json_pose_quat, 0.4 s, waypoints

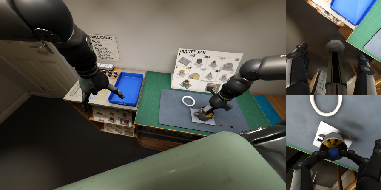R 291 -479 939, 0 0 -100, 8 -100 0, 22, tips 0 -20 130, 23 102 129, 0 20 132, -23 102 129. L 405 68 1121, 0 0 -100, 0 -100 0, 126, tips 0 76 145, 23 -74 147, 0 -74 147, -23 -74 147. Base. Camera 125 -23 1469, 59 -17 -79, -28 -96 0
{"right": {"position": [0.291, -0.479, 0.939], "rotation": [0.001, -0.999, -0.041, -0.002], "gripper": 0.022, "thumb": [0.000, -0.020, 0.130], "index": [0.023, 0.102, 0.129], "middle": [0.000, 0.020, 0.132], "ring": [-0.023, 0.102, 0.129]}, "left": {"position": [0.405, 0.068, 1.121], "rotation": [0.001, -1.000, 0.000, 0.002], "gripper": 0.126, "thumb": [0.000, 0.076, 0.145], "index": [0.023, -0.074, 0.147], "middle": [0.000, -0.074, 0.147], "ring": [-0.023, -0.074, 0.147]}, "base": [0.000, 0.000, 0.000]}

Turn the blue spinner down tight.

{"right": {"position": [0.291, -0.480, 0.937], "rotation": [0.003, -0.999, -0.042, -0.001], "gripper": 0.007, "thumb": [0.000, -0.019, 0.127], "index": [0.023, 0.095, 0.135], "middle": [0.000, 0.013, 0.128], "ring": [-0.023, 0.096, 0.134]}, "left": {"rotation": [0.001, -1.000, 0.000, 0.001]}}
